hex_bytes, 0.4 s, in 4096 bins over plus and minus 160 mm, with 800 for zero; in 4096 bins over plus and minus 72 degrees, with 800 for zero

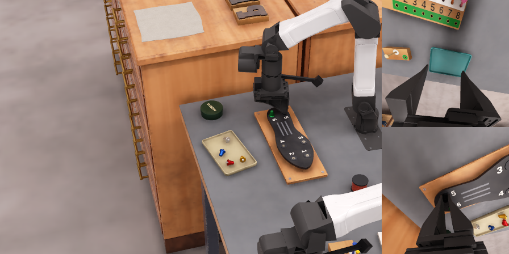R 209 1218 1460, 0 100 0, -2 0 -100, 12. L 207 1160 780, -1 100 4, 20 4 -98, 75. Camera 2048, -4 66 75, 100 6 0

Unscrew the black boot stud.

7FC7F77FF7FE7FD292F82800800800800800800000
